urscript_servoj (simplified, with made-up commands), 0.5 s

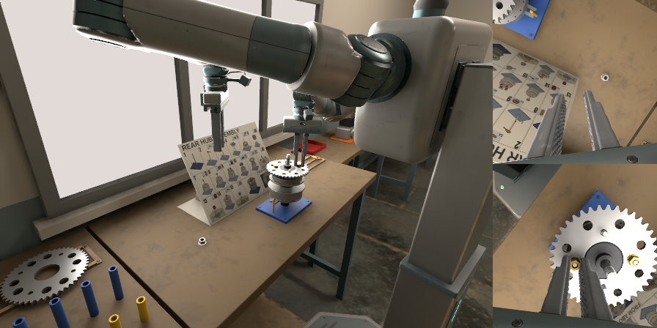R joints 61 11 -78 128 -110 112 158, 365 19 186, -1 0 -100, 74 67 -1, 13. L joints 119 62 -122 133 96 -77 -69, 439 316 297, 0 0 -100, -70 72 0, 27. Torso joints 869. Base. Camera -228 752 579, 71 -58 -40, -63 -78 1
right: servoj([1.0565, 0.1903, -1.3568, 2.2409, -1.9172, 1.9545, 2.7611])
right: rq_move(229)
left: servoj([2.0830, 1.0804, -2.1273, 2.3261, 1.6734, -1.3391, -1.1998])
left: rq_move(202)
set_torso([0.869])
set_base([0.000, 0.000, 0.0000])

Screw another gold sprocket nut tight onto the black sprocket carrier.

right: servoj([1.0562, 0.1874, -1.3619, 2.2381, -1.9240, 1.9596, 2.7724])
right: rq_move(199)
set_base([0.000, 0.000, 0.0002])
